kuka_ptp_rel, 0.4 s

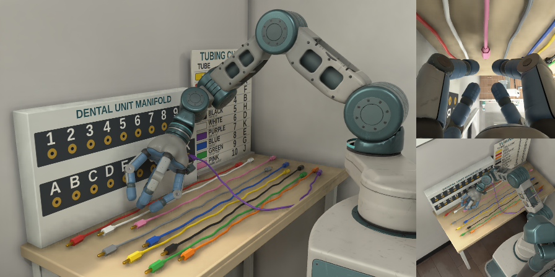R joints 58 -64 45 93 -51 25 -100, 547 140 879, -1 71 -71, -71 49 50, 32, tips 0 -26 158, 26 0 158, 0 26 158, -26 0 157. Torso joints 562. Camera -70 745 1212, 58 -79 -23, -81 -59 -1

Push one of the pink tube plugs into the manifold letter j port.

PTP_REL {A1 -0.58, A2 -0.55, A3 2.53, A4 0.19, A5 1.41, A6 -2.42, A7 -1.70}
GRIP(32.3)
